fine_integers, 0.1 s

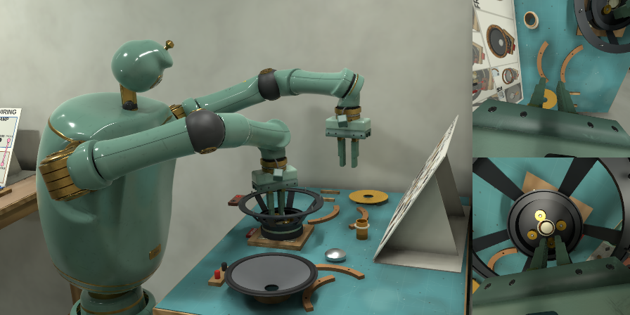R 460 136 59, 0 0 -100, -78 -63 0, 15. L 622 284 165, 0 0 -100, -98 18 0, 22. Base. Camera 939 -1210 616, -38 88 -27, 92 38 -7
46035,13560,5935,-28347,13487,-3,1544,62160,28351,16473,20045,-24151,5,2243,0,0,0

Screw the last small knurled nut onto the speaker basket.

45979,13494,5796,-23906,20373,-17,0,62171,28350,16478,20044,-24151,8,2243,-1,-2,-2
